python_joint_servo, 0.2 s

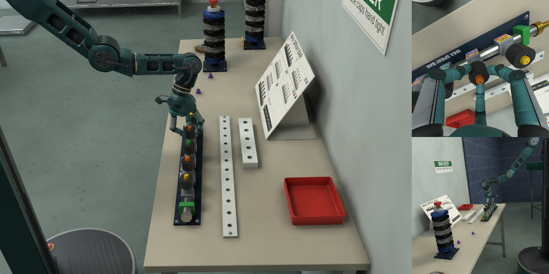R joints 13 35 49 -12 -108 -26, 530 -116 107, 22 3 -98, 95 20 22, 33, tips 0 -29 152, 19 11 152, -21 12 152. Torso joints 839. Base. Camera 143 -1209 895, 31 75 -58, 92 -40 -3
arm.servo_j([0.232, 0.603, 0.857, -0.216, -1.885, -0.456])
arm.gripper.move(0.033)
arm.move_thumb(0.000, -0.029, 0.152)
arm.move_index(0.019, 0.011, 0.152)
arm.move_middle(-0.021, 0.012, 0.152)
torso.move(0.839)
base.move(0.000, 0.000, 0.000)

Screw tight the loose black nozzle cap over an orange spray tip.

arm.servo_j([0.258, 0.609, 0.846, 0.027, -1.934, 0.060])
arm.gripper.move(0.018)
arm.move_thumb(0.000, -0.019, 0.148)
arm.move_index(0.005, 0.004, 0.145)
arm.move_middle(-0.006, 0.003, 0.144)
